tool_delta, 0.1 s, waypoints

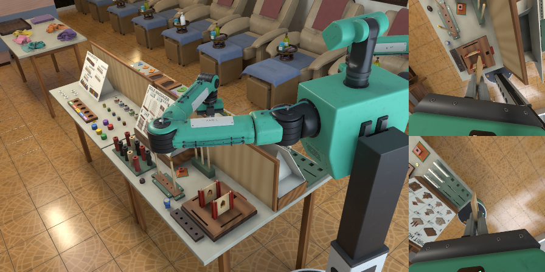R 644 852 1581, -1 100 0, 100 1 8, 5. L -28 854 1309, 1 100 0, 100 -1 9, 6. Base. Camera 2166, -4 57 82, 100 7 0

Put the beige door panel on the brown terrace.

R498498499500500500495 L499498500500500499494 B481576623
